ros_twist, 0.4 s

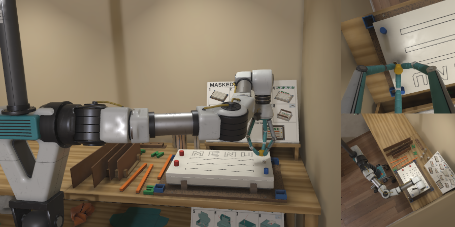R 487 -687 116, 1 0 -100, 71 70 1, 16, tips 0 -14 198, 13 8 198, -13 8 198. Base. Camera -780 -635 609, 94 23 -25, 22 -97 -6

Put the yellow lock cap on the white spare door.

twist: {linear: {x: -0.008, y: -0.010, z: -0.023}, angular: {x: 0.00, y: 0.00, z: 0.00}}
gripper: {position: 0.002}
thumb: {thumb_x: 0.000, thumb_y: 0.000, thumb_z: 0.000}
index: {index_x: 0.000, index_y: 0.000, index_z: 0.000}
middle: {middle_x: 0.000, middle_y: 0.000, middle_z: 0.000}
cmd_vel: {linear: {x: 0.000, y: 0.000}, angular: {z: 0.000}}
